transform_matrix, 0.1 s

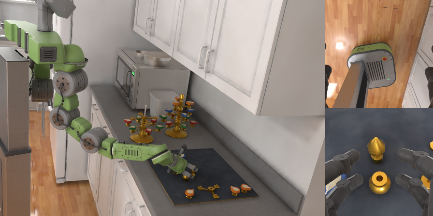R 529 -531 65, 82 14 -56, 17 -99 0, 45, tips 18 -31 146, 18 31 147, -18 31 146, -18 -30 146. L 163 532 35, 0 0 -100, 98 -21 0, 126, tips 18 74 147, 18 -74 147, -18 -74 147, -18 74 147. Base. Camera -496 -1610 893, 57 74 -35, 81 -57 13
right matrix: 0.550 0.172 0.818 0.529 0.098 -0.985 0.141 -0.531 0.830 0.003 -0.558 0.065; gripper: 0.045; thumb: 0.018 -0.031 0.146; index: 0.018 0.031 0.147; middle: -0.018 0.031 0.146; ring: -0.018 -0.030 0.146
left matrix: 0.207 0.978 0.000 0.163 0.978 -0.207 0.000 0.532 0.000 0.000 -1.000 0.035; gripper: 0.126; thumb: 0.018 0.074 0.147; index: 0.018 -0.074 0.147; middle: -0.018 -0.074 0.147; ring: -0.018 0.074 0.147
base: 0.000 0.000 0.000

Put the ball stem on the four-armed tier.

right matrix: 0.551 0.171 0.817 0.530 0.096 -0.985 0.141 -0.531 0.829 0.001 -0.559 0.048; gripper: 0.046; middle: -0.018 0.030 0.146
left matrix: 0.207 0.978 0.001 0.164 0.978 -0.207 0.000 0.532 0.000 0.001 -1.000 0.036
